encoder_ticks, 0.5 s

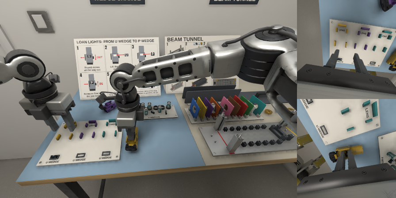R joints 103 9 -107 91 -74 75 -5, 406 19 42, -5 1 -100, 99 -13 -5, 10. L joints 109 53 -110 107 100 -83 44, 431 236 78, 0 0 -100, -12 -99 0, 46. Torso joints 368. Base. Camera 127 -9 396, 80 -9 -59, -11 -99 0
3215,2154,829,3083,1204,2906,1990,10,3293,2648,798,3262,3186,1108,2552,46,368,0,0,2048

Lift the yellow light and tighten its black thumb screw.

3245,2192,876,3089,1261,2941,1994,10,3291,2624,805,3262,3190,1109,2576,46,368,0,0,2048
